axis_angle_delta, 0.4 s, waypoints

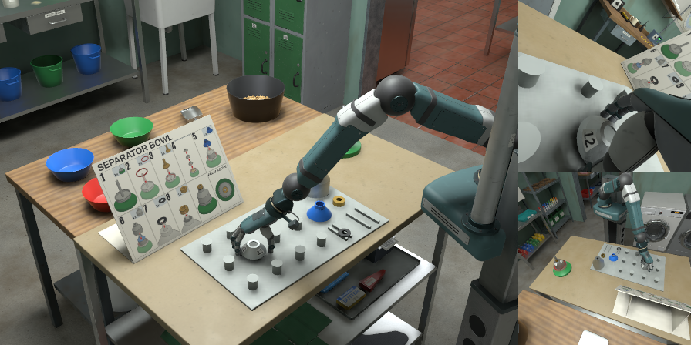R 318 601 26, 0 0 -100, 41 91 0, 76, tips 15 1 124, 24 92 126, 6 92 126. Base. Camera -883 1121 1158, 76 -34 -55, -41 -91 0

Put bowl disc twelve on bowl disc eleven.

position: 0.0 0.0 0.0; gripper: 6.7; thumb: 0.0 0.4 0.0; index: -0.1 -0.5 0.0; middle: 0.0 -0.5 0.0
base: 0.0 0.0 0.0
